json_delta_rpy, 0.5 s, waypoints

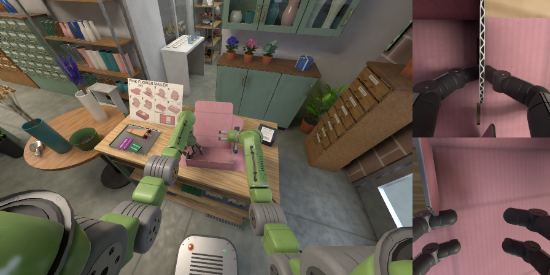R 673 -66 97, 63 37 -68, -26 93 27, 45, tips 18 -31 130, 18 30 131, -18 30 131, -18 -31 131. L 573 156 16, -19 0 -98, 3 100 0, 0, tips 19 7 145, 18 -7 145, -18 -78 145, -18 78 144. Base. Camera 103 6 731, 65 6 -76, 9 -100 0

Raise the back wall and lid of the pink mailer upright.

{"right": {"position": {"x": -49.8, "y": 6.6, "z": -15.2}, "rotation": {"roll": 0.2, "pitch": 0.9, "yaw": -0.3}, "grip": 0.35, "thumb": {"thumb_x": -0.1, "thumb_y": 1.6, "thumb_z": 0.4}, "index": {"index_x": 0.0, "index_y": 0.2, "index_z": 0.1}, "middle": {"middle_x": 0.0, "middle_y": 0.3, "middle_z": 0.1}, "ring": {"ring_x": 0.0, "ring_y": -0.6, "ring_z": 0.8}}, "left": {"position": {"x": -5.0, "y": 0.5, "z": -18.6}, "rotation": {"roll": 0.0, "pitch": 1.4, "yaw": 0.8}, "thumb": {"thumb_x": -0.5, "thumb_y": -10.5, "thumb_z": -5.7}, "index": {"index_x": 0.0, "index_y": 12.3, "index_z": -5.5}, "middle": {"middle_x": 0.0, "middle_y": 3.5, "middle_z": 1.7}, "ring": {"ring_x": 0.0, "ring_y": -4.8, "ring_z": 2.8}}, "base": {"forward": -0.4, "left": -0.1, "turn_left": 0.0}}
